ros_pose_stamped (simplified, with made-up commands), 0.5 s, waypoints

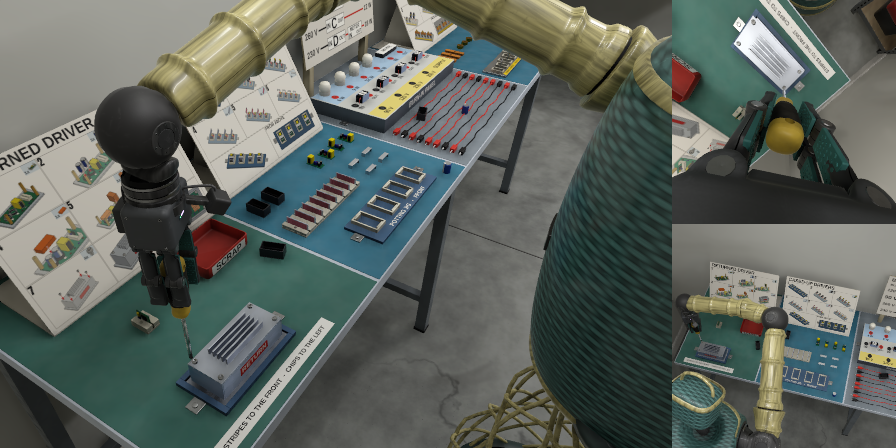R 618 313 222, 0 0 -100, -43 90 0, 31. Base. Camera 197 647 726, 37 -69 -62, -87 -49 3
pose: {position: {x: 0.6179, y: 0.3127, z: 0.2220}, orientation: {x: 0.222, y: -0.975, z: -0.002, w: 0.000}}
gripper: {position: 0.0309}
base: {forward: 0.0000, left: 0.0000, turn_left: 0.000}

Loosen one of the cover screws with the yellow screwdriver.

pose: {position: {x: 0.6175, y: 0.3122, z: 0.2211}, orientation: {x: -0.311, y: -0.950, z: -0.004, w: 0.003}}
gripper: {position: 0.0254}
